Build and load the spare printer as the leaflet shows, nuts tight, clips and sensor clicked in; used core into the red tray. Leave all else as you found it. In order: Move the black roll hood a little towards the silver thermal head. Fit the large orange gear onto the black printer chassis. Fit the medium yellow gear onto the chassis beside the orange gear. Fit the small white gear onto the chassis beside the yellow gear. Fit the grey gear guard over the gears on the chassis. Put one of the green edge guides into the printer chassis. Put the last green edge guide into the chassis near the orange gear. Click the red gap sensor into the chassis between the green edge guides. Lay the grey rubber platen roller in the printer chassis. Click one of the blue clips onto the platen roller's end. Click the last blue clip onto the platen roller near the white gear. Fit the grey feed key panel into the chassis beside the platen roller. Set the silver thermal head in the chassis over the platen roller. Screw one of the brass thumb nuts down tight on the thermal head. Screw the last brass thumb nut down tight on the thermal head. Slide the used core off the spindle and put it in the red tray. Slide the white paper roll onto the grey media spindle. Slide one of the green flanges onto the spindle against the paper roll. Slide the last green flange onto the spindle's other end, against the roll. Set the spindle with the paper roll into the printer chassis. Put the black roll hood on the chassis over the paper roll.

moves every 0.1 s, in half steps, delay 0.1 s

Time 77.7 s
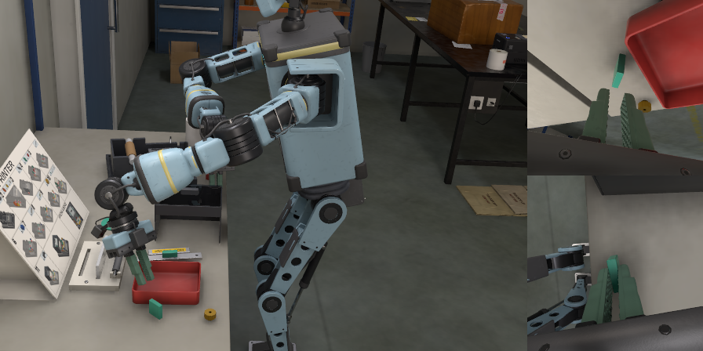C526 R480735680507597475403501475009e454667767 L448722547539587469562500579015e495647586

R498466501
R498432501500502500500
R497406505500506500500
R490394513503512500500e483438511
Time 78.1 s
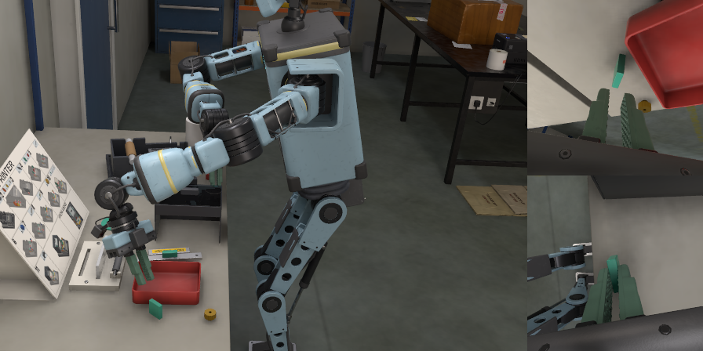C526 R480725681507597475403501476009e452660768 L448722547539587469562500579015e495647586

R478396527504524499500e485434523
R463408542506534498500
R444436564506546498500
R431464580507556499500
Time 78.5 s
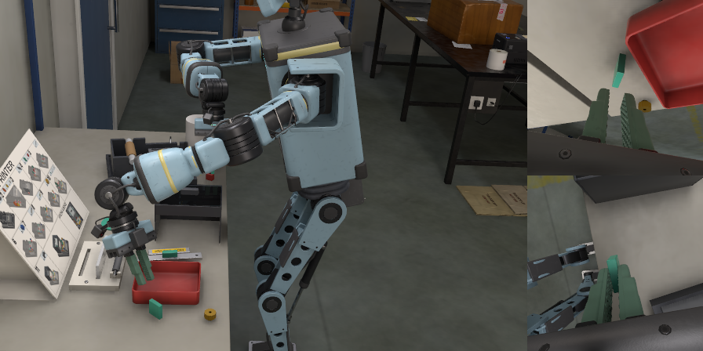C526 R475706686503597476400501492009e450650773 L448722547539587469562500579015e494647586

R425484588507560499500
R423494589506560500500
R422500590504560502500
R422500590503560503500e512488582
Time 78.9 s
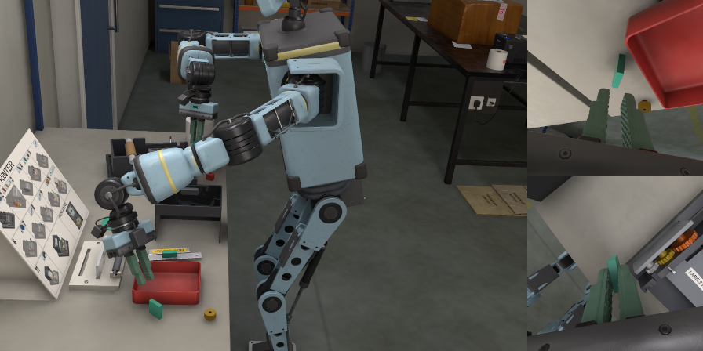C526 R459701705495598481407502535009e449646791 L448722547539586469562500579015e494647586

R422500590503560503500
R423500589500560503500
R423500589498560504500
R425504590497560505500
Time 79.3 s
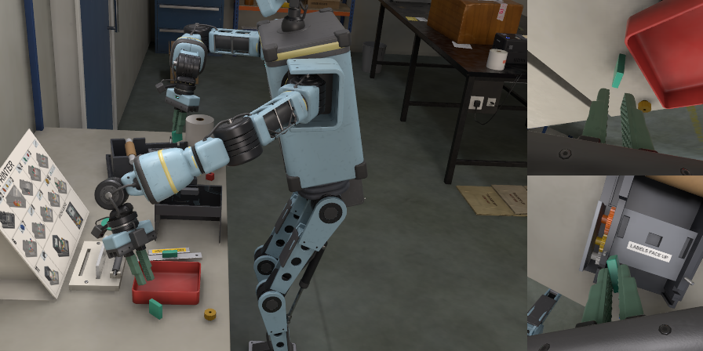C526 R442701724486598487432500573009e453645809 L448722547539587469562500579015e495647586

R429514584495556507500
R439528570497548505500e522510544
R460544545498530504500e514516525
R480558523500514503500e509526511
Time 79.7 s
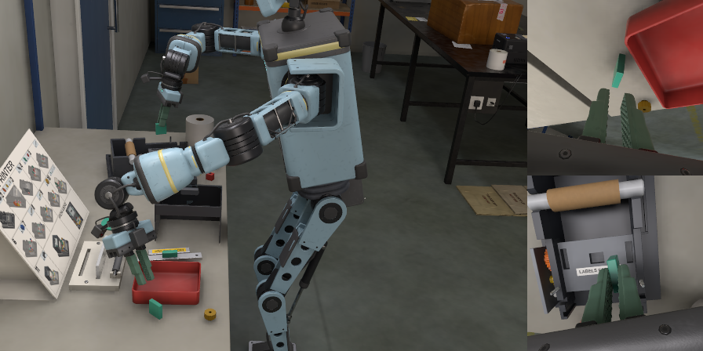C526 R427704742478597492467500594009e458647821 L448722547539587469562500579015e495647586

R494564508500506503500e504532502
R498554501
R502536499500500500500
R499510498
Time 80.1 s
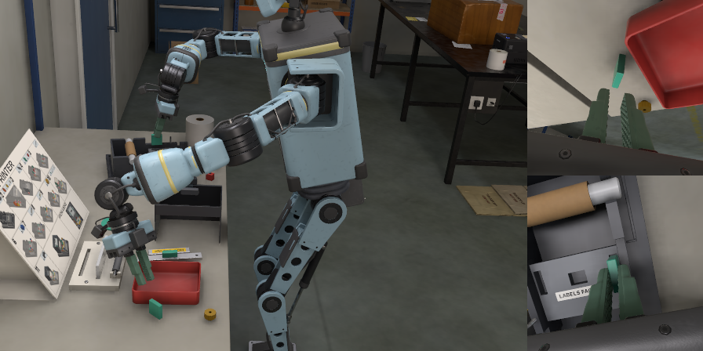C526 R425717745475597493474500597009e459653822 L448722547539586469562500579015e495647586

R500500500
hold
L502504499500502500512
R503502497 L513520491502504499500
R506504498 L527538485502508499500e515506493
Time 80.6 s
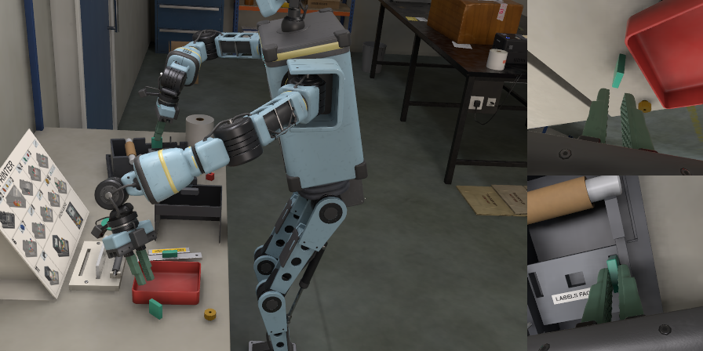C526 R425718745475597493474500597009e459654822 L448722547539587468562500578018e495647586

R503506497500498500500 L530544483500508500500
R496508498 L525540484500506500500
R497514500 L520536486
R500516500 L514528488
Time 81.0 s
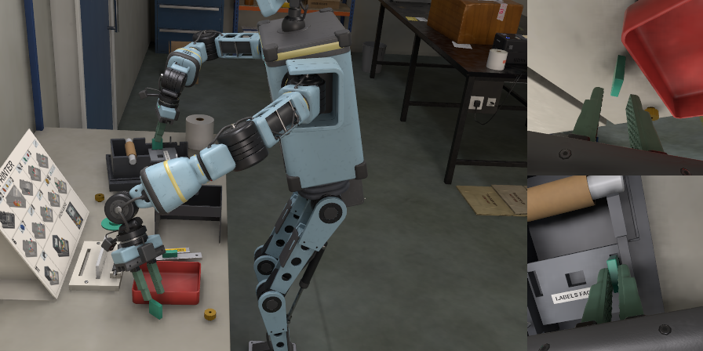C526 R425719745476597493473500596009e459654822 L453731544538586467566500575027e498650585

R500514500 L506516495
R500514500
hold
hold
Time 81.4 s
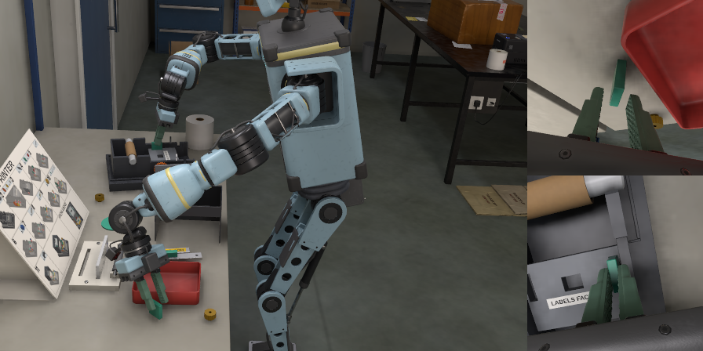C526 R425722745475597493473500596009e460656822 L455735542538586467566500575027e498651585

hold
R501504502500500500514 L497498500500498500473
L497498500500496500500
L498498501500496500500
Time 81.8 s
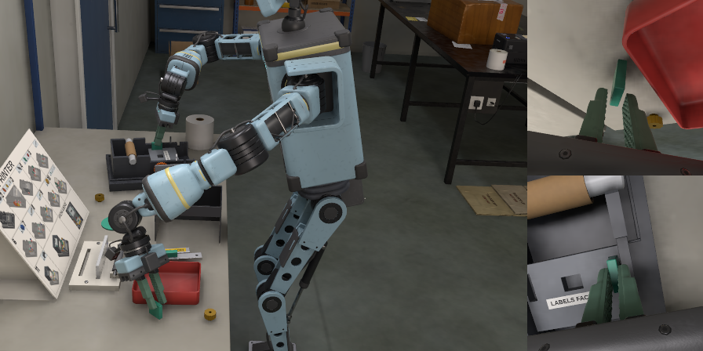C526 R425722745475597492473501596009e460656822 L455734542538586467566500575011e498652585

hold
hold
R501498502 L498494501
R500472503502502499500 L494466505
